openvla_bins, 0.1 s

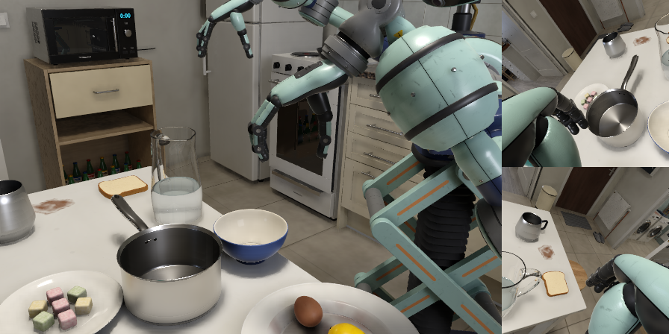R -61 -274 1065, 0 93 37, -99 -6 13, 96, tips 15 -12 123, 21 106 124, 4 106 125, -13 107 122. L 61 -26 653, -1 93 37, 100 1 1, 70, tips 15 -4 124, 21 -88 126, 4 -89 125, -12 -89 122. Camera 500, 0 -93 -37

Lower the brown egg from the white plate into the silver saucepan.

128 128 128 128 128 128 255 128 128 128 128 128 128 128 128 128 128 128 128 131 145 129 127 121 126 170 128 135 128 128 124 128 128 128 128 128 126 128
